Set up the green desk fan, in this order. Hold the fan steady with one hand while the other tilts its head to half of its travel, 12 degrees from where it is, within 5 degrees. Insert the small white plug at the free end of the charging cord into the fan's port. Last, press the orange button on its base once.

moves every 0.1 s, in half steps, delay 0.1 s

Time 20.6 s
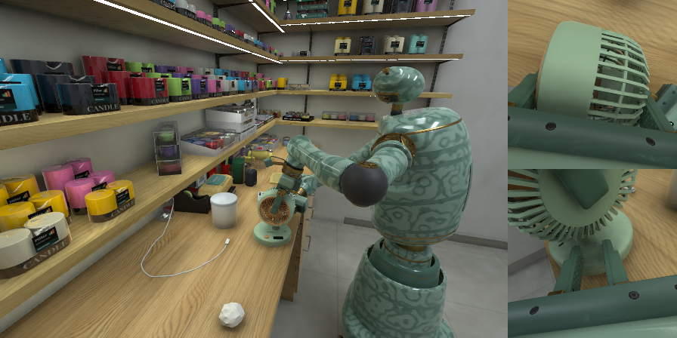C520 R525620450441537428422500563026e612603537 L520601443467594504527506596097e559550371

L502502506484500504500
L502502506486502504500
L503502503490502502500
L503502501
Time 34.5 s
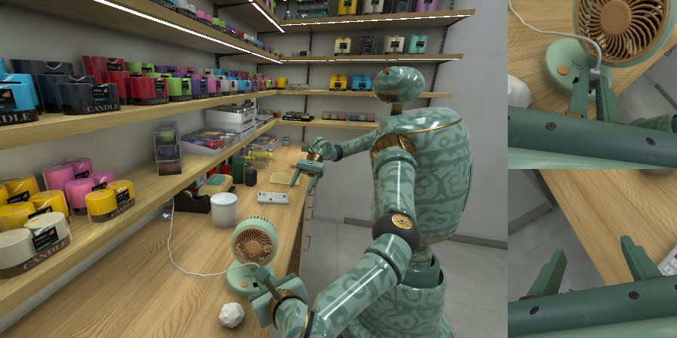C520 R548601479452564440422500563070e612589570 L507613372473533590590474536011e578577364

L544516560503524529500
L537510563502520525500
L526506552499514520500
L515504531
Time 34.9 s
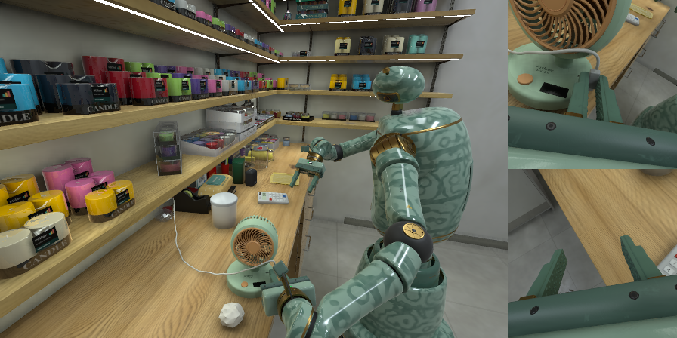C520 R548601479452564440422500563070e612589570 L516617382484526595598496518011e586582363

hold
hold
hold
L500498500
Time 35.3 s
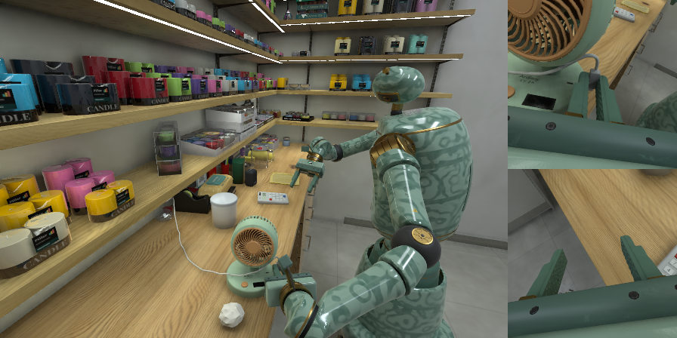C520 R548601479452564440422500563070e612589570 L518617386485526595599500515011e589584363

L498498501501500502500
L493500503499500509500
L487504505497500519500
L482506508495500526500
L478504509496500528500
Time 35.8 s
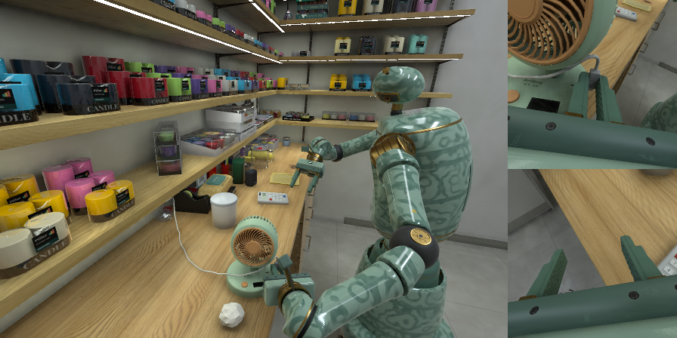C520 R548601479452564440422500563070e612589570 L517617386484526595599504515011e589584364

L478502505498500520500
L483502501498500512500
L487502501499500507500
L493504503
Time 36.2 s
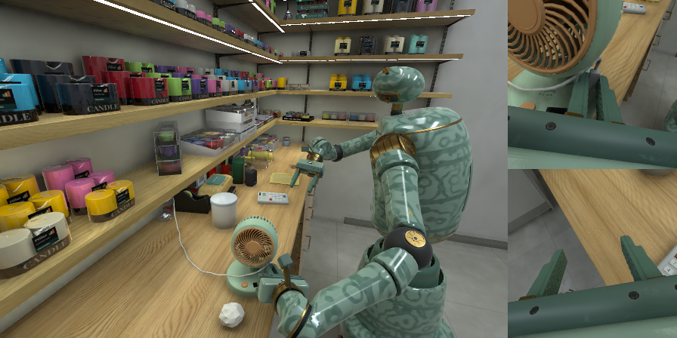C520 R548601479452564440422500563070e612589570 L512618387480525595597521515011e586586365

L497504503
L499504503
L501506502
hold
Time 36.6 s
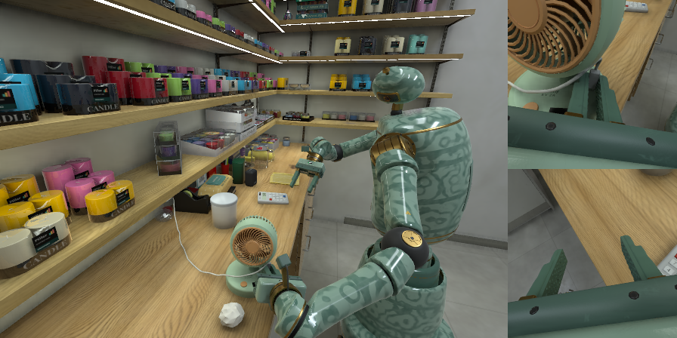C520 R548601479452564440422500563070e612589570 L511619388480525595596523515011e585586366

hold
hold
L502502504
L503502503500500494500
L503502501501500487500
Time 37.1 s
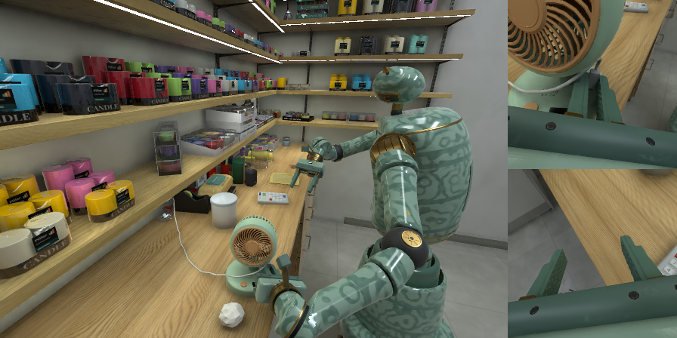C520 R548601479452564440422500563070e612589570 L511619388480525595596523515011e585587366

L502504499502500480500
L499506498503500475500
L498508496502500473500
L498512496501500476500
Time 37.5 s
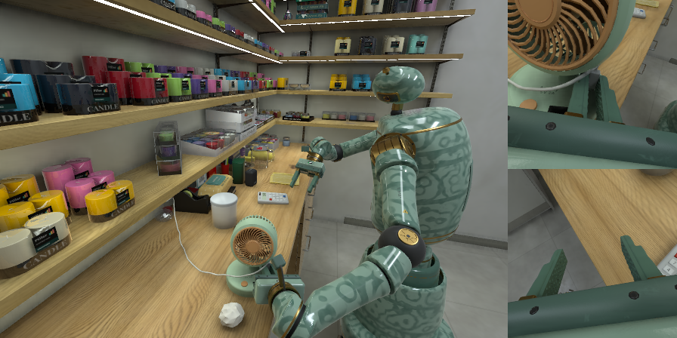C520 R548601479452564440422500563070e612589570 L511619388483525595598511515011e583585366

L498518496498500486500
L500524496
hold
hold
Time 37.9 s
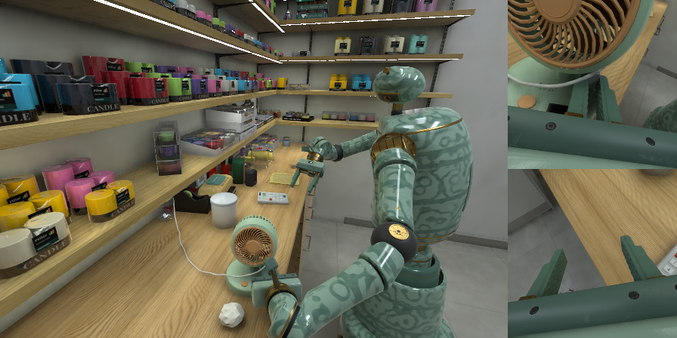C520 R549601479452564440422500563070e612589570 L510619388485523596599501515011e579584367

hold
hold
L500528496
L500534496
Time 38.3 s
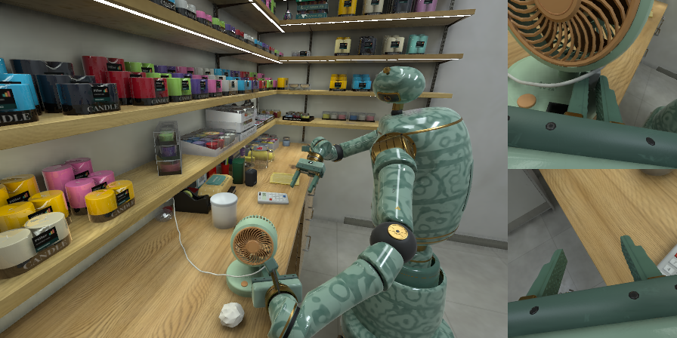C520 R549601479452564440422500563070e612590570 L510619388485523596599501515011e579584367

hold
hold
hold
hold
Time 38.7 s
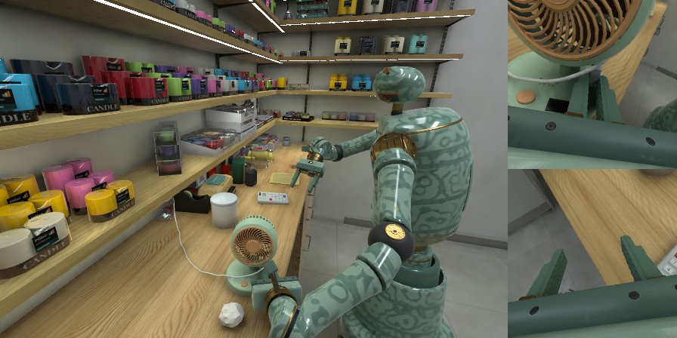C520 R549601479452564440422500563070e612589570 L510621388485523596599501515011e578585368

L500528496
L500534496
hold
hold
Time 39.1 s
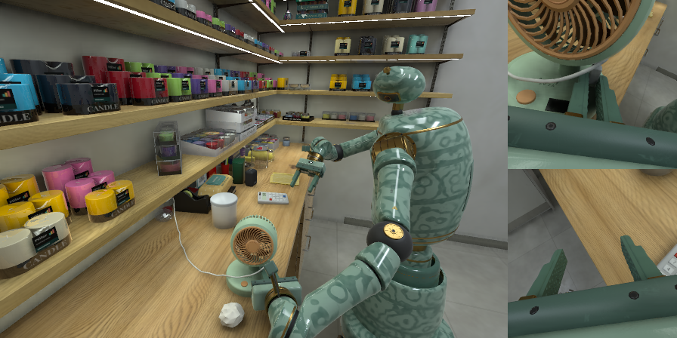C520 R549601480452564440422500563070e612589570 L510621388485522597599501515011e577585368

hold
L500536496
L500540496
L502544495
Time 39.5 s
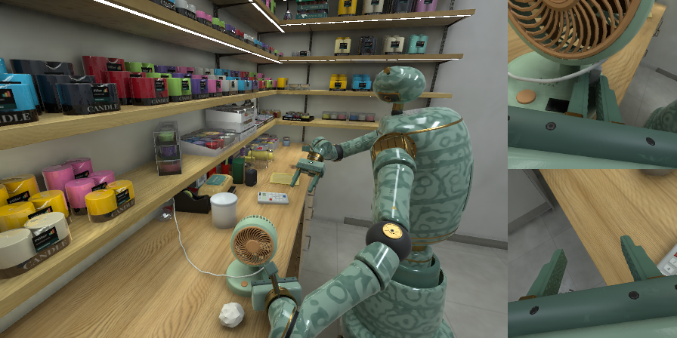C520 R549601480452564440422500563070e612589570 L510621388485521597599501515011e577585368

hold
hold
hold
hold
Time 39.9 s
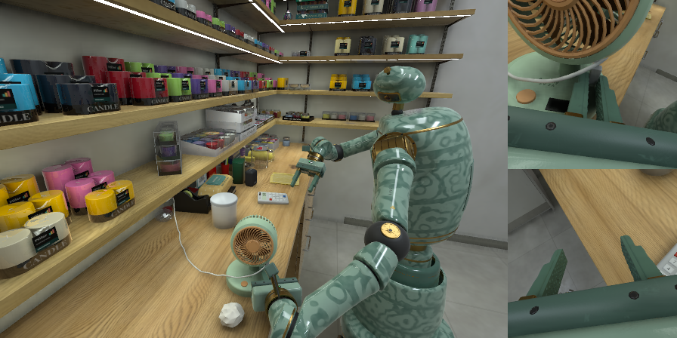C520 R549601480452564440422500563070e612589570 L510621388485520597599502515011e576585369

L500546496
L502548495
hold
hold
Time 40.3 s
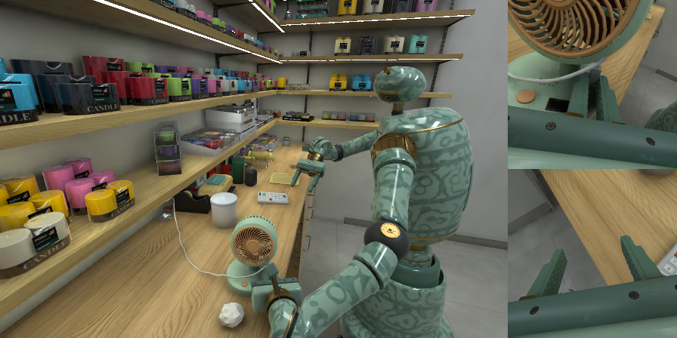C520 R549601480452564440422500563070e612589570 L510621388485520597599502515011e576585369

hold
hold
hold
hold
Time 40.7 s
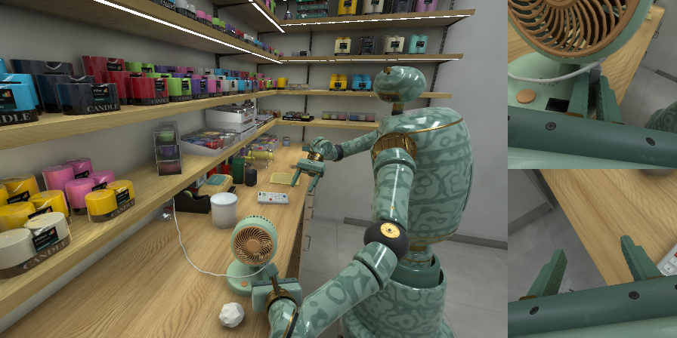C520 R549601480452564440422500563070e612589570 L510621388485520597599502515011e576585369

hold
hold
hold
hold
